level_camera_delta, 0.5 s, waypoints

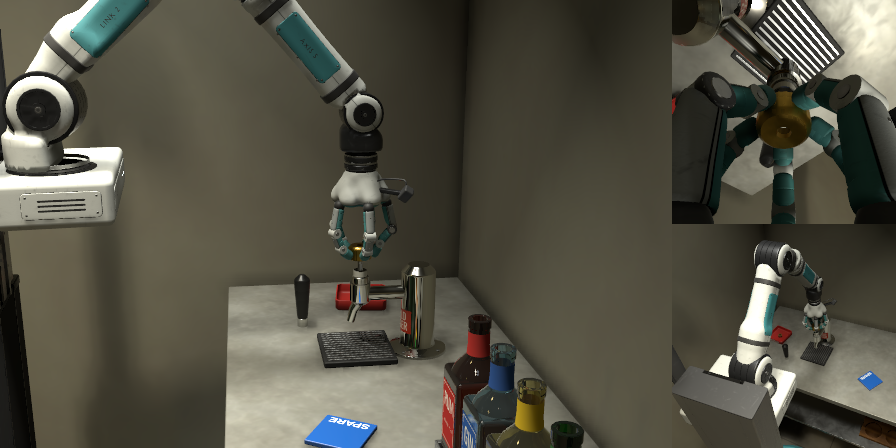R 44 422 1397, 0 100 0, -100 0 4, 35, tips 0 -24 146, 22 -7 146, 15 21 146, -17 22 146, -25 -8 145. Camera 623, 0 26 97, 100 0 0

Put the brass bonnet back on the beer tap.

R501509498500500500485t500525485i469510478m477473477r522471476l532510478
